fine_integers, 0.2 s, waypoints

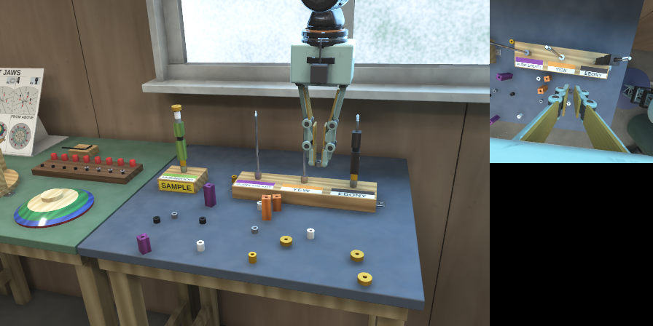R 655 -130 153, 2 1 -100, -100 2 -2, 14. Base. Camera 562 721 515, 27 -87 -41, -96 -28 -5
65518,-12971,15334,-21884,22305,-111,1376,0,0,0

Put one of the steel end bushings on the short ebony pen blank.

63499,-15365,19134,-21984,22428,18,896,11,0,0
